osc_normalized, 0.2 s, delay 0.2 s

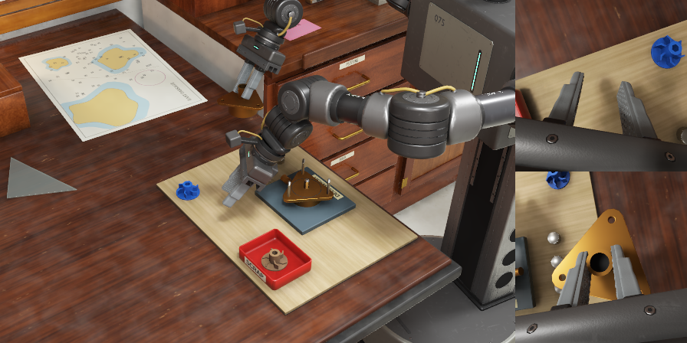R 531 -246 163, 55 12 -83, 20 -98 -1, 23. L 680 6 91, 53 -22 -82, -38 -93 0, 38. Base. Camera 1147 1081 1065, -35 -71 -62, -90 44 1

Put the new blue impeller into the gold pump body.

[0.000, 0.000, 0.000, 0.000, 0.000, 0.000, 1.00, 0.053, -0.273, 0.002, -0.004, -0.009, -0.085, 0.31, 0.000, 0.000, 0.000]
